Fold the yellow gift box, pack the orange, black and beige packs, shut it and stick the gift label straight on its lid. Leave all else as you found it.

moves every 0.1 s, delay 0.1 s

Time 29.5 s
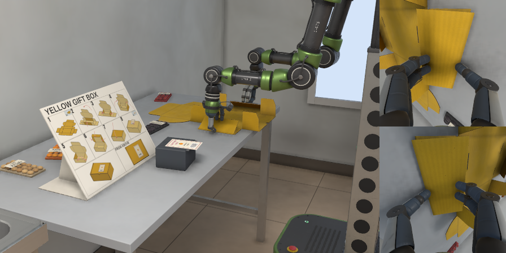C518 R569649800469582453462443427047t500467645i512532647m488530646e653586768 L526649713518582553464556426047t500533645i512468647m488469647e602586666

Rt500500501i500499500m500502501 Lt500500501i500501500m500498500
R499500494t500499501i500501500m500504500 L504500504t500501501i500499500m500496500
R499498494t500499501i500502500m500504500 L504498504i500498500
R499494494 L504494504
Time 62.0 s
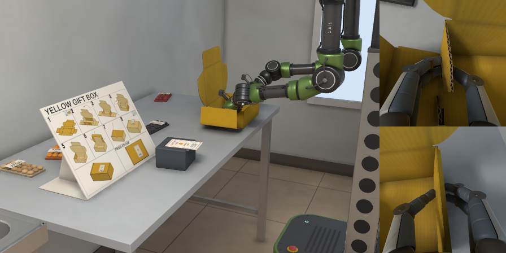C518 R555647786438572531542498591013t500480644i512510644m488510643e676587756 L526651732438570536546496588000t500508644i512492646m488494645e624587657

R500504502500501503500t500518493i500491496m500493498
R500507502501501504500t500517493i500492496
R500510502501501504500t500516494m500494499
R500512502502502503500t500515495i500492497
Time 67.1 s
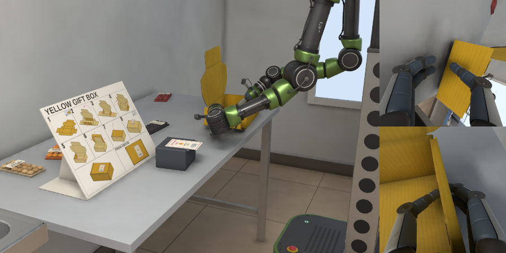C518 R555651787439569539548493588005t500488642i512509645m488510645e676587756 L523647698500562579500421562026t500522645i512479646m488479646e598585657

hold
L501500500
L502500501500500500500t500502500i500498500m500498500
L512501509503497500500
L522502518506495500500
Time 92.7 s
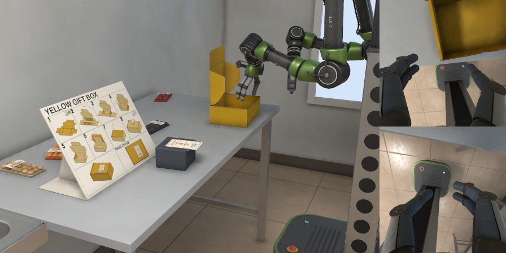C518 R613619753500600500520500598039t500471645i512528647m488527646e700577753 L559619724482598510560503580094t500556646i512445647m488446646e626582654

R501468500e500471500 L500468500e499471500
R501470500e500471500 L500470500e499471500
R501471500e500471500 L500471500e500471500
R500471500e500471500 L501471499e500471500
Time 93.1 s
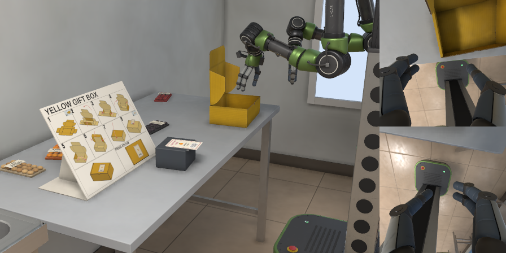C518 R613609753500600500520500598039t500471645i512528647m488527646e699568753 L559608724482598510560503580094t500556646i512445647m488446646e626573654

R500471499e500471500 L501471499e500471500
R500471499e500471500 L501471499e500471500
R501472499e501471500 L501471500e500471500
R501475500e501471500 L501475500e500471499
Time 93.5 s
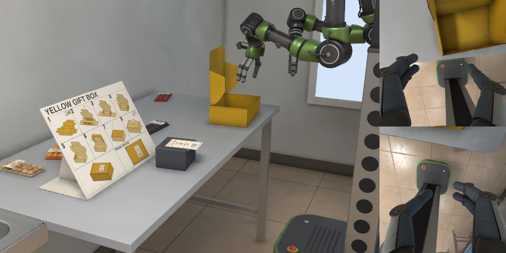C518 R613599752500600500520500598039t500471645i512528647m488527646e699559753 L559599724482598510560503580094t500556646i512445647m488446646e626564654

R501481500e502474499 L501481500e501474499
hold
hold
hold
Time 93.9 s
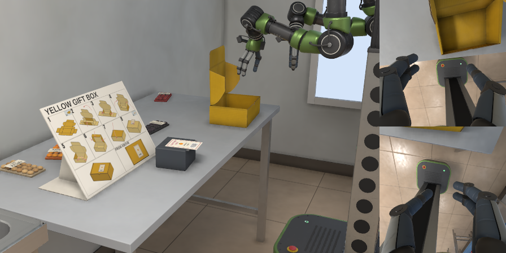C518 R613594753500600500520500598039t500471645i512528647m488527646e700550753 L559594724482598510560503580094t500556646i512445647m488446646e626556654

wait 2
B501503499
B504509496
B508516492
L498500497500500500500 B512524489
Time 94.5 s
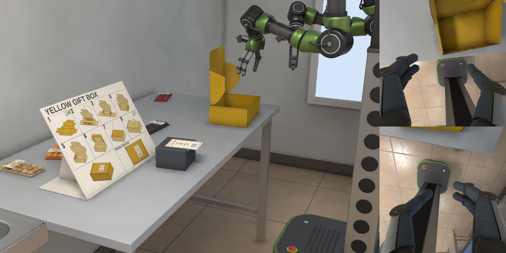C518 R612594752500600500520500598039t500471645i512528647m488527646e699550751 L559593724482598510561504579094t500556646i512445647m488446646e625555653

B516531486
B520538482
B523544479
B525549477
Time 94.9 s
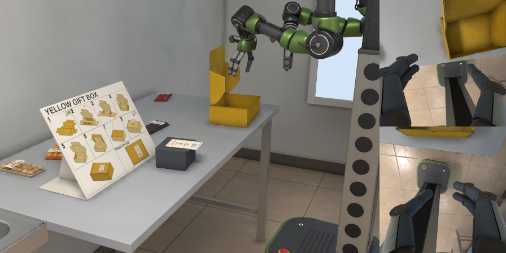C518 R603594746500600500524500597039t500471645i512528647m488527646e689550742 L548593719482598510564504577094t500556646i512445647m488446646e612555646

B528553475
B530557472
B532560471
B532562470
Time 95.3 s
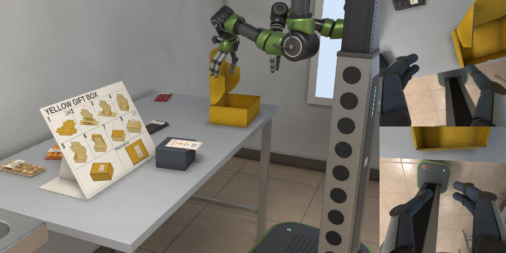C518 R586594735500600500532500595039t500471645i512528647m488527646e672550725 L529593713483598512570504572094t500556646i512445647m488446646e587555636

B533564470
B534564469
B534563470
B532561471
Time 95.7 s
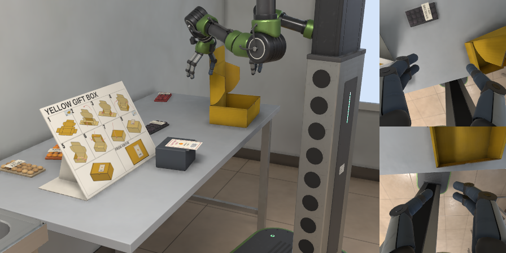C518 R564594724500600500540500592039t500471645i512528647m488527646e649550706 L506593708484598513576504565094t500556646i512445647m488446646e557555625

B530559472
B529555473
B527551475
B524546478
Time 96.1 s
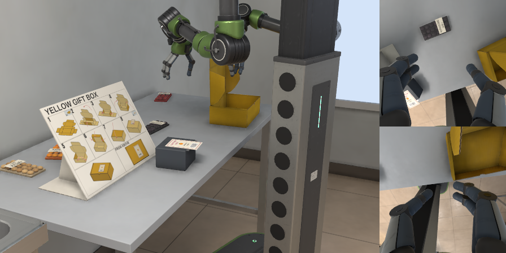C518 R542594716500600500548500588039t500471645i512528647m488527646e626550691 L483594704485598515581503559094t500556646i512445647m488446646e527555618

B521540481
B517533484
B513527487
B510520491
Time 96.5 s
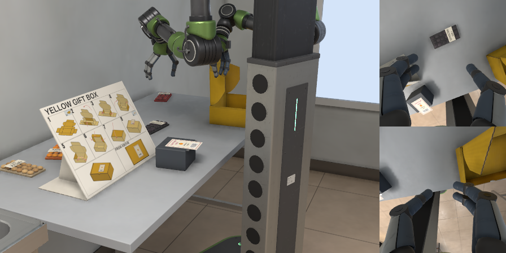C518 R527594712501600500553500585039t500471645i512528647m488527646e609550682 L467594703487598515584503554094t500556646i512445647m488446646e506555615

B506512495
hold
hold
L502500500500502501500
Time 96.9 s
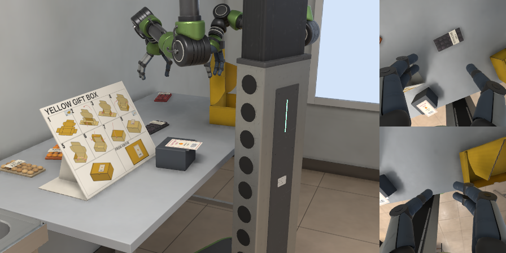C518 R522594710500600500554500584039t500471645i512528647m488527646e604550679 L462594703487598516585503552094t500556646i512445647m488446646e500555613

L493504497501510506500
L483509494501521512500
L475513492501529517500
L472515491501533519500
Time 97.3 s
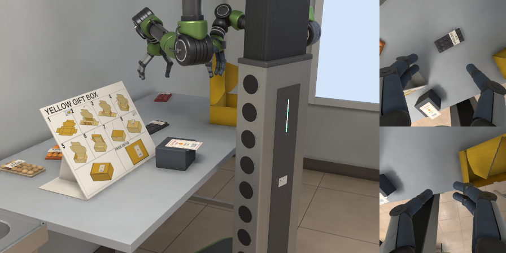C518 R523594711500600500554500584039t500471645i512528647m488527646e604550679 L461595703483597517589508545094t500556646i512445647m488446646e500555614

L472515492501534519500
L473515492500535519500
L473515492500535518500
L472515492499536518500
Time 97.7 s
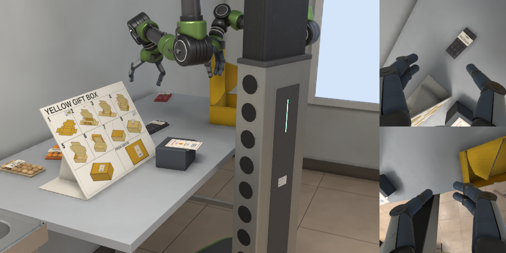C518 R523594710500600500554500584039t500471645i512528647m488527646e604550679 L451599700472592527596527511094t500556646i512445647m488446646e500555614

L470514491499536517500
L469514492498536517500
L469513491497537516500
L469513492496537515500
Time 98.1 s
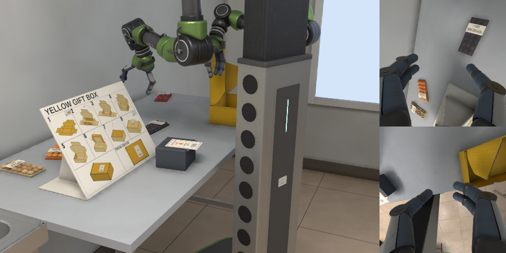C518 R523594710500600500554500584039t500471645i512528647m488527646e604550679 L442604698467586539586544474094t500556646i512445647m488446646e500555615

L468511491494537514500
L468511491493537512500
L467510490491537511500
L466510489490538510500
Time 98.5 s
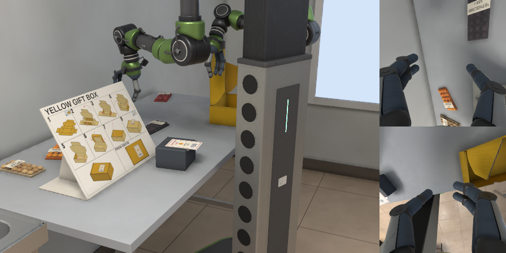C518 R523594710500600500554500584039t500471645i512528647m488527646e604550679 L432608696472584547561554441094t500556646i512445647m488446646e498556619

L466510488489538509500
L466510487489538508500
L467510485488537506500
L467510484487537506500
